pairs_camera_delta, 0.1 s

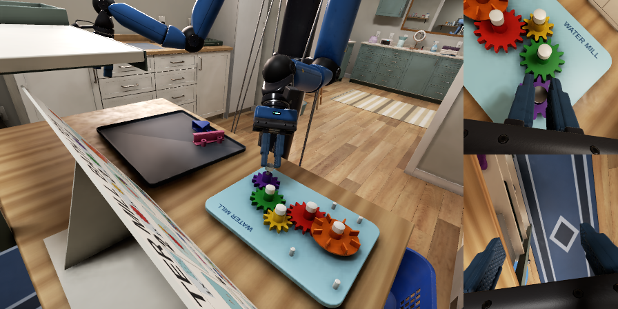R -503 -330 957, -26 86 43, -69 -48 54, 94. L 89 17 561, -11 98 -16, -99 -11 1, 19. Camera 377, 9 -85 -51

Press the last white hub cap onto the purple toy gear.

R: position x=+0 y=+0 z=+0 | L: position x=-3 y=+7 z=+4 rotation rx=+0.1 ry=+0.1 rz=-0.1 grip=-19
